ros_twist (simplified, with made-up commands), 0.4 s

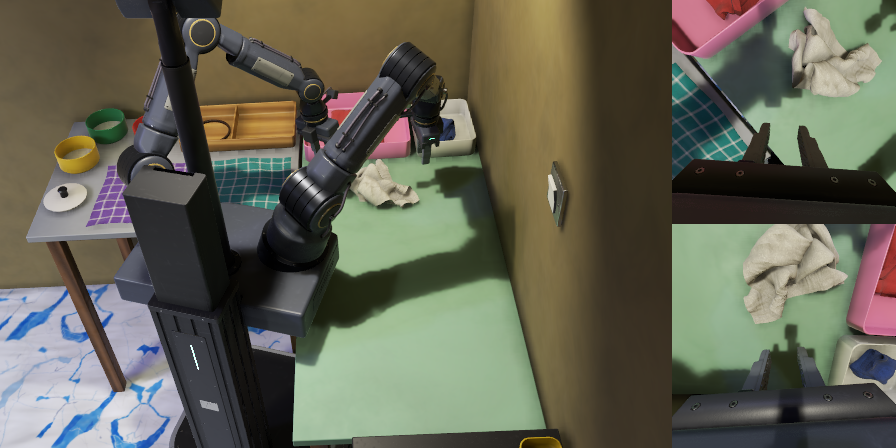R 488 -360 130, 10 5 -99, 87 47 11, 34. L 404 -112 142, 1 -12 -99, -35 -93 11, 36. Base. Camera -1072 -673 1368, 69 25 -68, 29 -95 -6

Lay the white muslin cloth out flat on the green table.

right_twist: {linear: {x: -0.090, y: -0.007, z: -0.026}, angular: {x: -0.02, y: 0.03, z: 0.18}}
right_gripper: {position: 0.034}
left_twist: {linear: {x: -0.030, y: -0.097, z: -0.030}, angular: {x: -0.03, y: 0.07, z: 0.58}}
left_gripper: {position: 0.036}
cmd_vel: {linear: {x: 0.000, y: 0.000}, angular: {z: 0.000}}
